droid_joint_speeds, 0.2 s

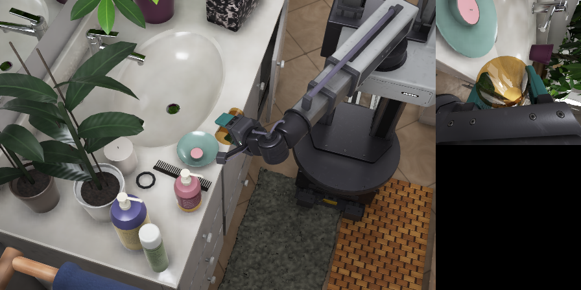R joints 23 74 74 -64 -95 -4, 479 -355 88, -42 -79 -44, -10 -44 89, 53. Torso joints 479. Base. Camera 1242 -103 1257, -51 -19 -84, -31 95 -2

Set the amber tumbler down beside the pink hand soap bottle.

[-0.20, -0.057, -0.057, 0.19, 0.14, 0.69, 0.49, 0.000, 0.000, 0.000, 0.00]
